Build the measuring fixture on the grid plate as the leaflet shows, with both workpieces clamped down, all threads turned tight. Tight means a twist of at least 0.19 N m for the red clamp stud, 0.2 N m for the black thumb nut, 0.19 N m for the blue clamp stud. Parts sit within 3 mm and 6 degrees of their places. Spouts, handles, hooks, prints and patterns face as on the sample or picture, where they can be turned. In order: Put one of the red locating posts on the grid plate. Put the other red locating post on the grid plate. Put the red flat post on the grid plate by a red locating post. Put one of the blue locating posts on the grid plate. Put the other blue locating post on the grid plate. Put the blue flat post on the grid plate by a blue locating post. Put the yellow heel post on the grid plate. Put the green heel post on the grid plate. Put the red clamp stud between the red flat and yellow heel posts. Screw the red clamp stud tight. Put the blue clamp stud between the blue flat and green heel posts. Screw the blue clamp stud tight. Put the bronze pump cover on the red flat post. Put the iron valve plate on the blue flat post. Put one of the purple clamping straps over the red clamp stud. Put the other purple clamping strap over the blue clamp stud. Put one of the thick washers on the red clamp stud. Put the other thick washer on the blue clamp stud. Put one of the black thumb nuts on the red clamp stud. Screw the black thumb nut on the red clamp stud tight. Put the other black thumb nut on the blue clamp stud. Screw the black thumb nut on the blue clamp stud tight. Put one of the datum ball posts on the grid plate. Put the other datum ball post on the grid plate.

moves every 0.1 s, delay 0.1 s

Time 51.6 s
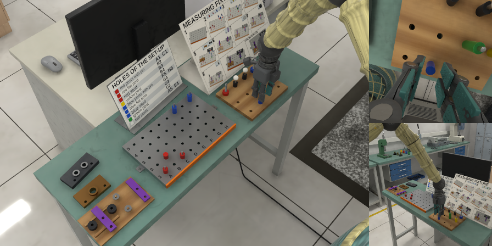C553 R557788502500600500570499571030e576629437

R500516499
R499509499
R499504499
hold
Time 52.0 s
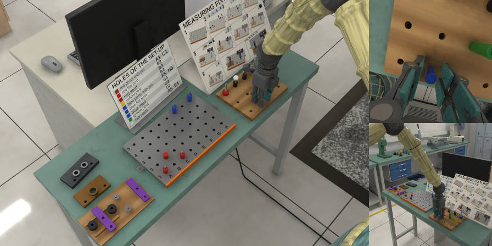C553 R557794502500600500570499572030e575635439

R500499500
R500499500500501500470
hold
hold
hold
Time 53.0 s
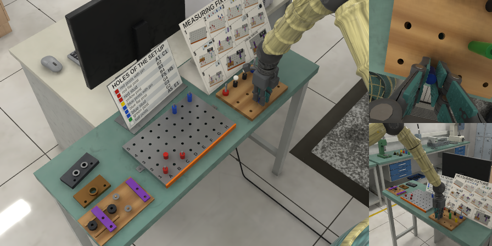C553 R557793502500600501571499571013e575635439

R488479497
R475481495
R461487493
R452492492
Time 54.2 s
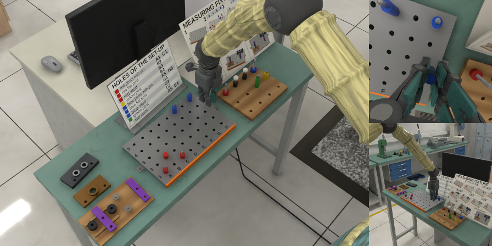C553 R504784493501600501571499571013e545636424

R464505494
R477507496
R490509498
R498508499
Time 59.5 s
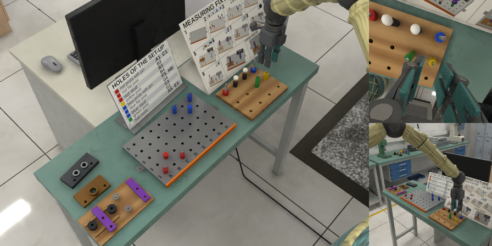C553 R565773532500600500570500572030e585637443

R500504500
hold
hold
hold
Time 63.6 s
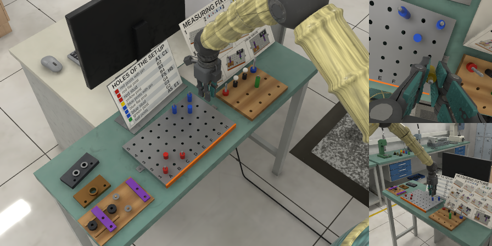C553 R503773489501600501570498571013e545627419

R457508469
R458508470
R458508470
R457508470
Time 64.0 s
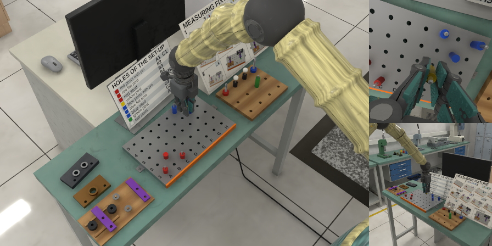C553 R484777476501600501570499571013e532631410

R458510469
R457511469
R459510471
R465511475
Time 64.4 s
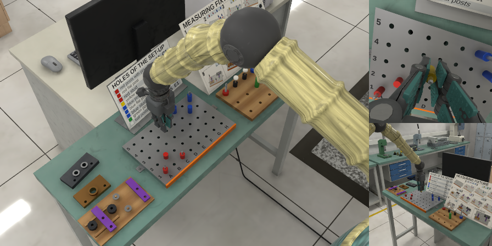C553 R465782463501600501570498572013e521636401

R473511480
R484511489e495511501
R494510496e502507508
R500506500e503503507
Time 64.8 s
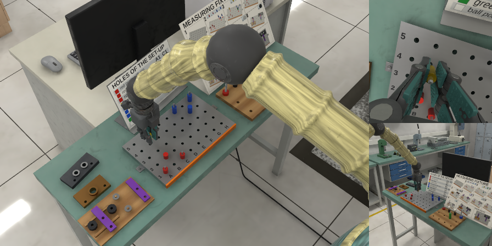C553 R455787455501600501570498572013e514642396

Re502501503
R500499499
hold
hold
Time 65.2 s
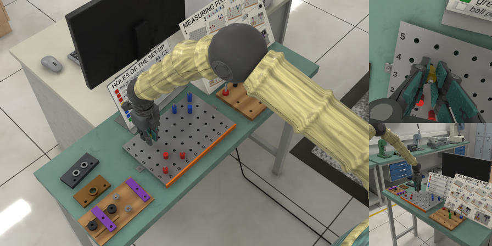C553 R455788455501600501570499572013e515643398

hold
R500502500
R500504500499501500500
R500506501
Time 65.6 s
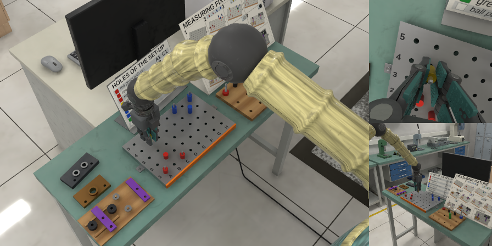C553 R455788455501600501570499571013e515643398

R500507501
R500511499
R500513499
R500509500
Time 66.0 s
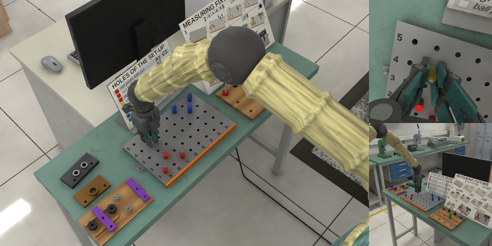C553 R455792456501600500570499571013e515646400

hold
hold
R500502500
R500500500500500500513
hold
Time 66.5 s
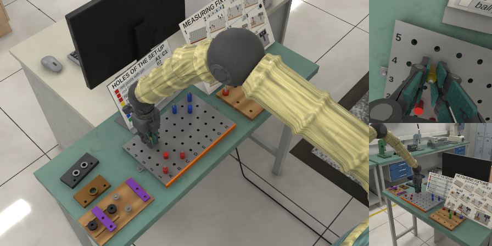C553 R455793456501600500570499571013e514647400

hold
hold
R500498500
R500492500
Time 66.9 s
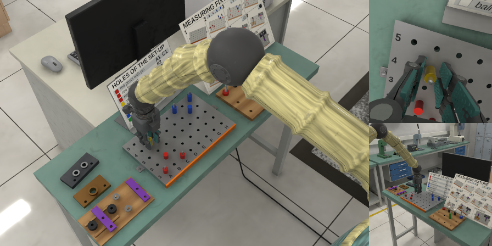C553 R455793456501600500570499571026e514647400

R500484500
R503471501
R508463505
R519465513
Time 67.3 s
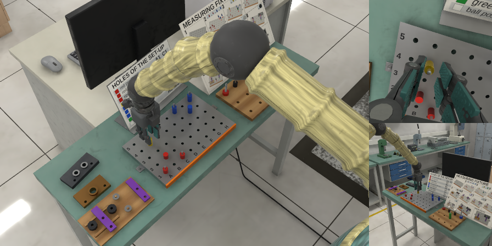C553 R456783456500600500570499571026e516642399

R530474520
R537482526
R540488527
R542492528e524488518
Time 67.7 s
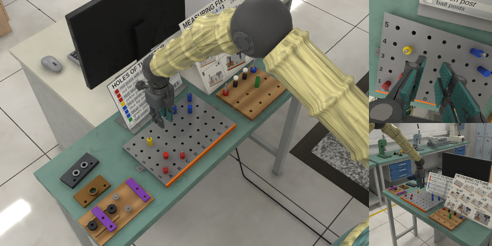C553 R470773466500600500571500571026e525631402

R542494528e524490518
R543496528e525492519
R543497529500500500504e526494519
R542498529
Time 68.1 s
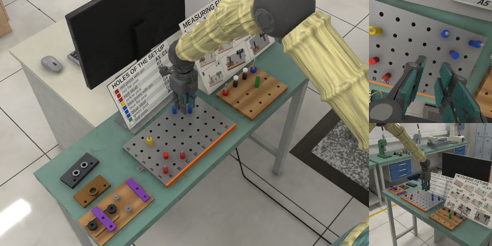C553 R488770478500600500570500571026e536626411

R542498529
R541498528
R543499528
R542500528
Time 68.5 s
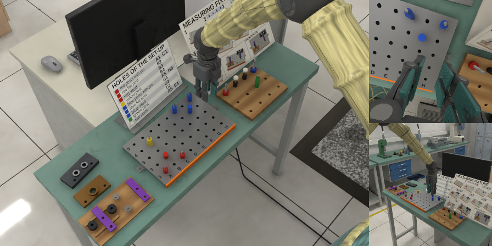C553 R507770491500600500571500571030e549625420

R542501528
R543501529
R542501529
R542501528
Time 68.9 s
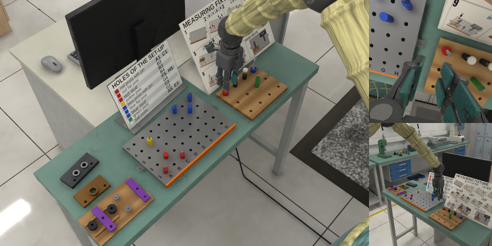C553 R526770503500600500571500571030e562626428

R542502528
R542502528
R541503527
R535504523
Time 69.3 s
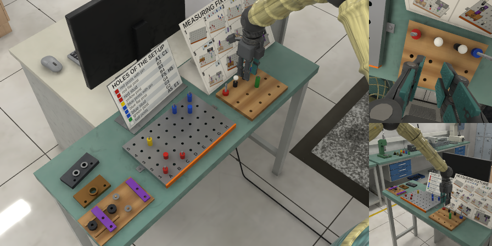C553 R545771516500600500570500571030e574629436

R528506518
R515507511
R506508504
hold
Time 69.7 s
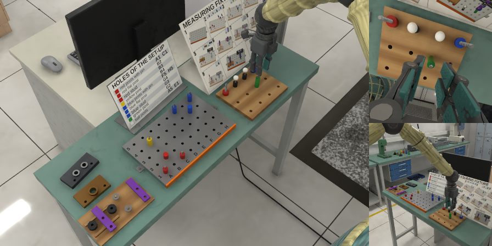C553 R555774523500600500571500571030e582633440

hold
R499499499501500500500
hold
hold
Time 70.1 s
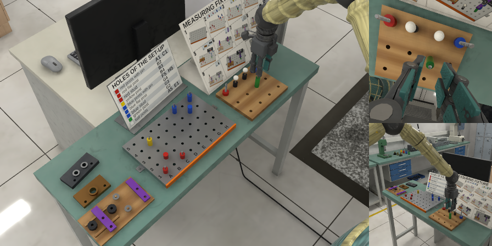C553 R556775523500600500571500571030e582634441

hold
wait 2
R499498499
hold
hold
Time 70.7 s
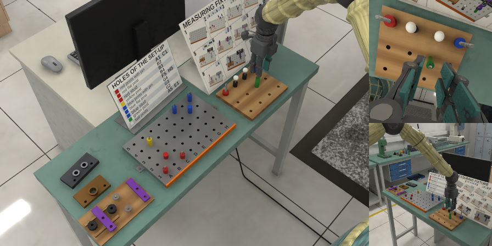C553 R555775523500600501571500571030e582634441

R500500499
hold
R500502499
R500507499
R500514499500499499500
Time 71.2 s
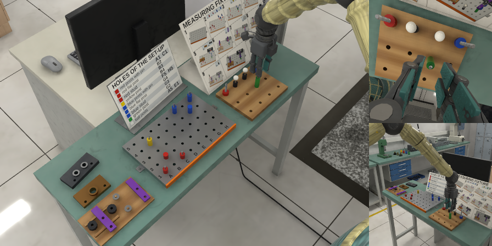C553 R555776522500600500571500571030e582634441

R500520499
R499524499500500500500
R500525500
R501520499
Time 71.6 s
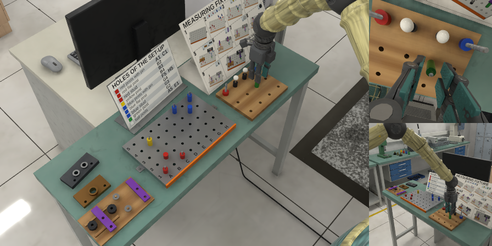C553 R555785522501600500570499571030e581640443

R500513499
R499506499
hold
hold
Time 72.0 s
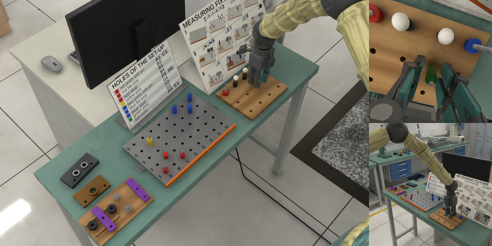C553 R555791522501600500570499571030e580644445

R500499500500500500470
hold
hold
hold
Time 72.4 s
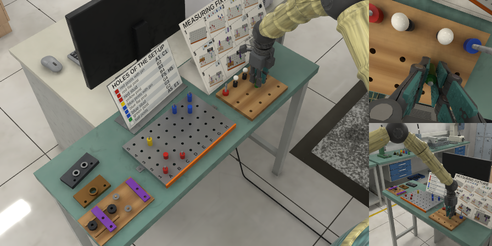C553 R555790522501600500570499571013e580645445

R500498499
R499491499
R498484499
R494479494
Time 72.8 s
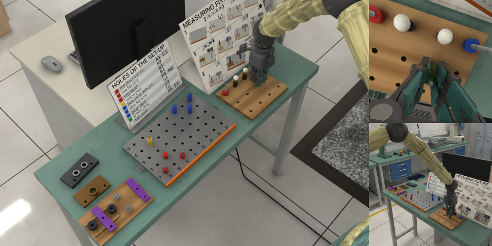C553 R555788522501600500570499571013e580643444

R487479487
R475483477
R466490469
R461494465
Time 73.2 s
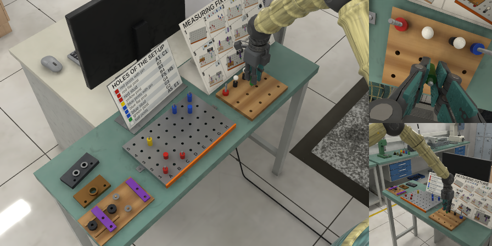C553 R547781515500600501570499571013e577635440

R461497464
R461497464
R461498464
R461500465e470493480
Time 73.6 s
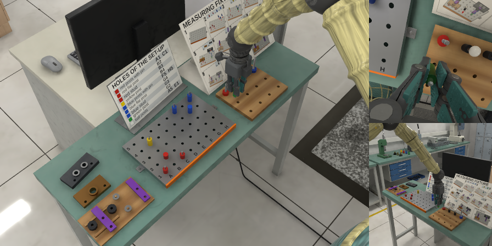C553 R530779500501600501570499571013e565630432

R461501465e470495480
R461501464e472496480
R463502466e473497480
R470504471e478500484
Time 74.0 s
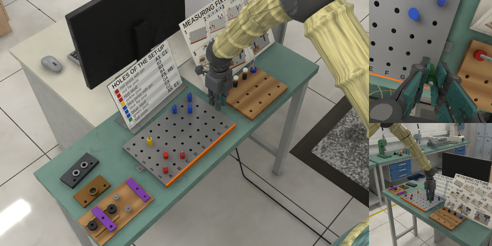C553 R513780485501600501570499571013e551627423

R477506478e484503490
R487509488e490506497
R496510496e495507502
R499506500e499505503
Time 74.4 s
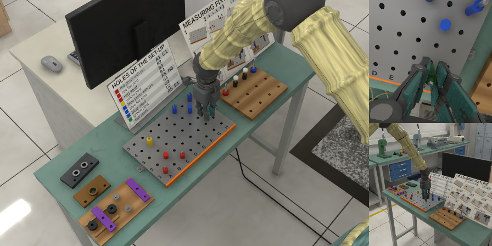C553 R504783477501600500570499571013e543628418

Re501501501
R500499500
hold
hold
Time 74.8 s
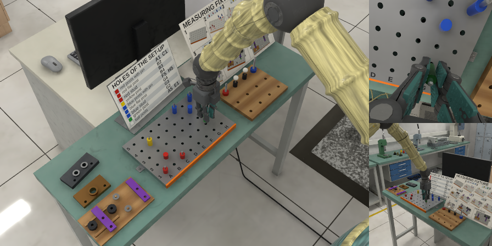C553 R504784477501600500570499571013e543629419

hold
hold
R500499500
hold
R500500500
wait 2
R501502500
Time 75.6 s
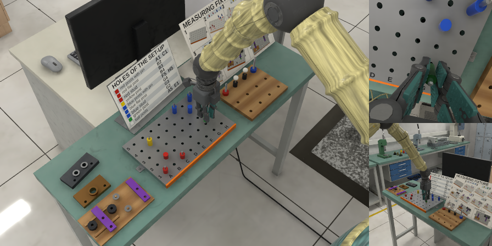C553 R504785477501600500570499571013e543629419

R501505500
R501507500
R500507500
R500510500
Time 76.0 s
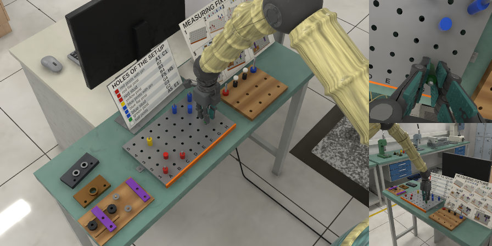C553 R505787477501600500570499571013e543631419

R500513499
R500510500
hold
hold
R500502500
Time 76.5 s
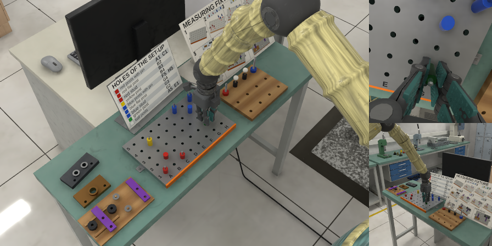C553 R504790477501600500570499571013e542634421

R500500500500500500513
hold
hold
hold
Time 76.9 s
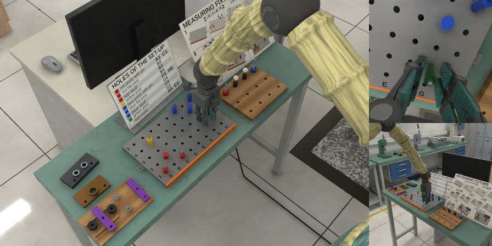C553 R505790477501600500570499571026e542633421

R500498499
R500492499
R500484500
R502473503
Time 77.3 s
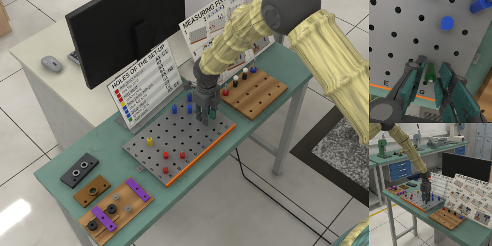C553 R505788477501600500570499571026e542632420

R505467508
R511472521
R518482533
R523491542
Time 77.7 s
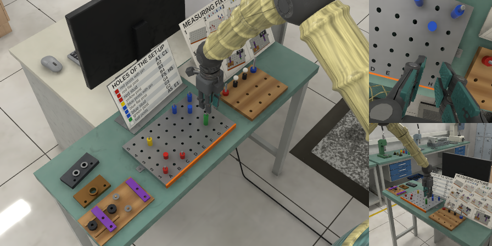C553 R508775483500600501570499571026e547625419

R524497544500499500512
R524501543
R523503543
R520506537
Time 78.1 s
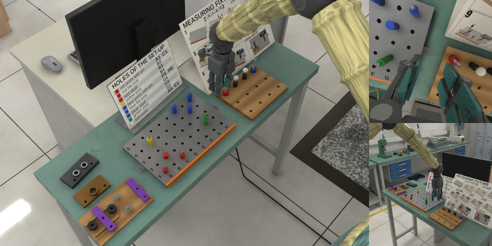C553 R519774503501600500570500572038e557629428

R516508529
R509510516e502514508
R503509506
R499505500
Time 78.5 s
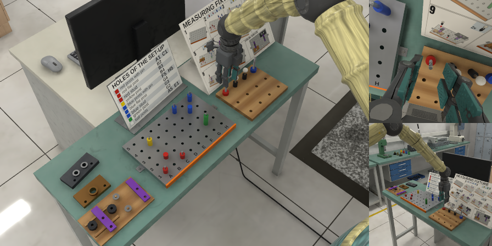C553 R525778513500600500569500572038e562637435

hold
R500500499
hold
hold
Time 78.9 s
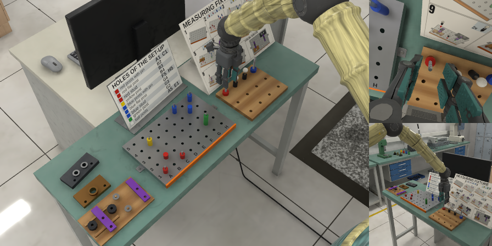C553 R525779514501600500569499572038e561638435

hold
hold
R499499498
R499499499
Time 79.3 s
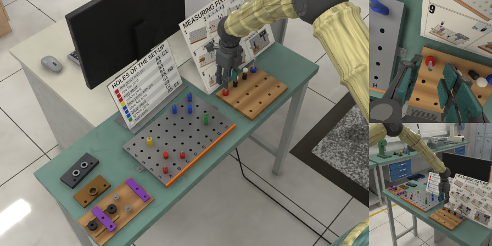C553 R525779513501600500569499572038e561638435

hold
hold
hold
R500505500500501500500
R500511500
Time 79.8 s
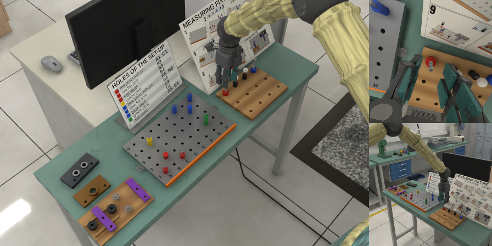C553 R524779513501600500569499572038e561638435

R500519500
R500525500
R500527499
R500525500
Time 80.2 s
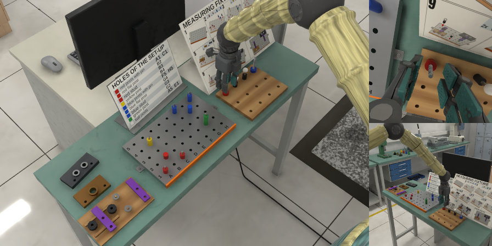C553 R525787513501600500570499571038e560644437

R500518499
R500511499
hold
hold
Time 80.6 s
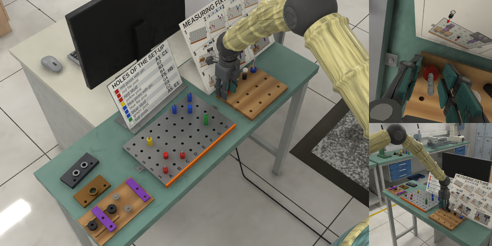C553 R524796513501600500570500571038e559650439

R500499499500500500462
hold
hold
hold
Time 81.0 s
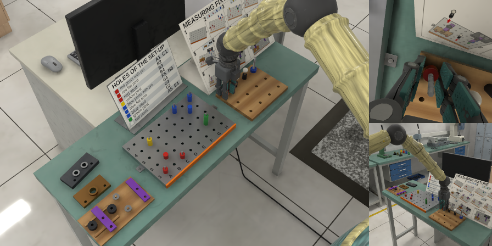C553 R525796513501600500570500571023e559650439

R500498500
R500491500
R499482499
R496470496
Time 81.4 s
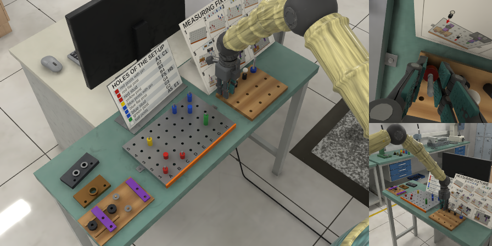C553 R525794514501600500570500571022e559649439

R491462490500499500500
R481465479500497500500
R471475469500496500500
R465486464500496499500
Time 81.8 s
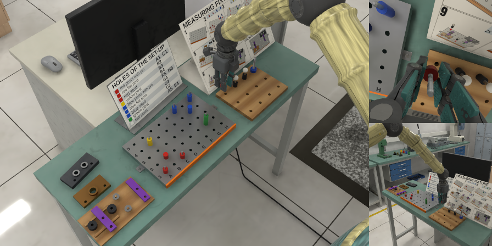C553 R520780509500600501569500573022e559638433

R464493462499495499500
R463497461499495500500
R463499461500495501500
R464501461500495500500
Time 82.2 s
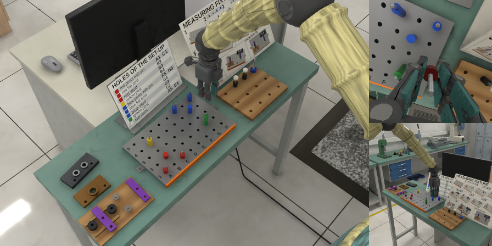C553 R504776493501600500563499577022e549631424

R463502461499496500500
R463503462500496500500
R464504461500495500500
R464505460500495501500
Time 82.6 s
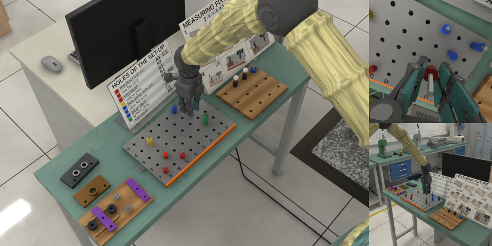C553 R488778476501600501558499582022e538630415

R463506461500495501500
R464509462499495500500
R465511464499496500500
R471514470500497500500
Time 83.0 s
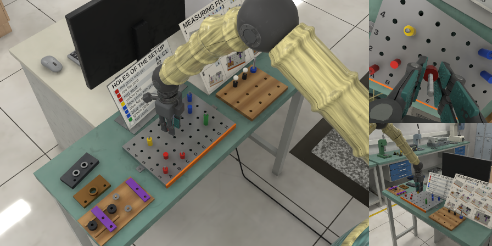C553 R472781459501600500551499586022e527631405

R479517476500497500500e481513486
R489517486
R496515496
R500509500500500501500
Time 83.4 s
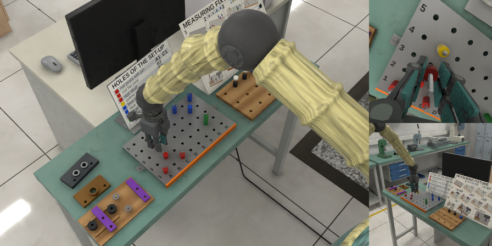C553 R462788448501600500548499588022e519637399

hold
hold
hold
R500502500
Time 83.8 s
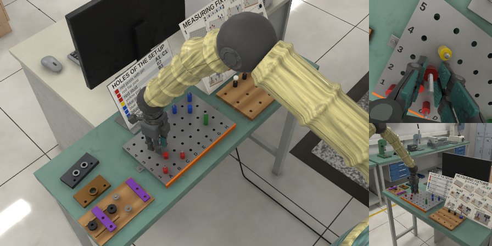C553 R462790448500600500548500588022e519638400

R500505501
R500506500
R500506500
R500504499
